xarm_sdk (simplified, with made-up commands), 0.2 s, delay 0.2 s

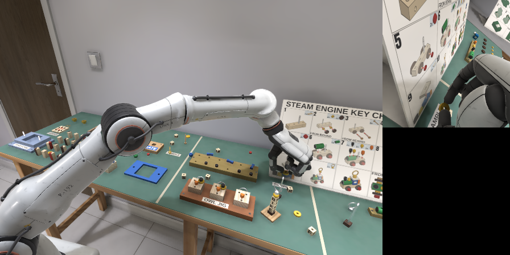R 521 -669 51, 0 0 -100, -8 -100 0, 4, tips 25 48 155, 26 84 156, 9 63 92, -14 59 82, -31 59 74. Camera -124 -455 530, 87 19 -45, 23 -97 2
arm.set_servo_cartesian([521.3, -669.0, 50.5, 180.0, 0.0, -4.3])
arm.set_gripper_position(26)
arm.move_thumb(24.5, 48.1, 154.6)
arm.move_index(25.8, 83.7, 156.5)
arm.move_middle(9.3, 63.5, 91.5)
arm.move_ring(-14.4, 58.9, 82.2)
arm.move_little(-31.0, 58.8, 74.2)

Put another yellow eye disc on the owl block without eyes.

arm.set_servo_cartesian([504.4, -650.0, 125.2, 180.0, 0.4, -10.7])
arm.set_gripper_position(0)
arm.move_thumb(25.5, 53.1, 152.5)
arm.move_index(26.4, 80.2, 155.1)
arm.move_middle(9.3, 64.0, 89.6)
arm.move_ring(-14.5, 61.3, 79.2)
arm.move_little(-30.4, 58.8, 73.9)
